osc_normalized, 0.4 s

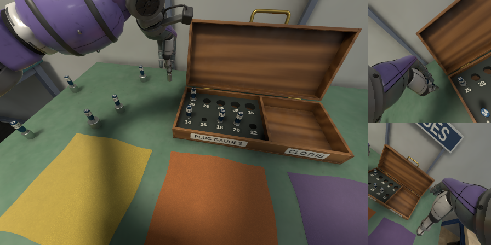R 390 -352 403, 0 0 -100, 100 0 0, 96, tips 15 -12 123, 21 106 124, 4 106 125, -13 107 122. L 609 122 153, 1 1 -100, -100 0 -1, 7, tips 15 -34 124, 21 -56 126, 4 -57 126, -13 -49 122. Base. Head 9 49. Camera 184 12 386, 65 10 -75, 15 -99 0

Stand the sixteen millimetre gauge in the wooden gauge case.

[0.000, 0.000, 0.000, 0.000, 0.000, 0.000, -1.00, 0.000, 0.000, 0.000, 0.000, 0.000, 0.000, 0.000, 0.000, 0.000, 0.000, 0.000, 0.000, -0.253, -0.338, -0.001, 0.002, -0.010, 0.002, 1.00, 0.000, 0.000, 0.000, 0.000, 0.000, 0.000, 0.000, 0.000, 0.000, 0.000, 0.000, 0.000, 0.000, 0.000, 0.000, 0.000, 0.000]
